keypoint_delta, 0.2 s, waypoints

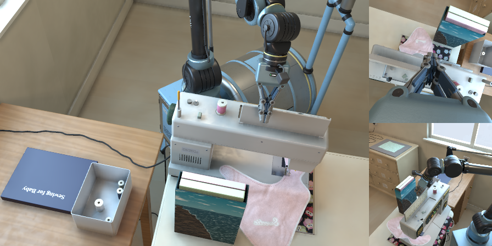R 257 907 754, -5 91 -42, -99 0 13, 0. Camera 1301, 2 78 62, 100 -3 0

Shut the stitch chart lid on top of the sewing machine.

R509499523
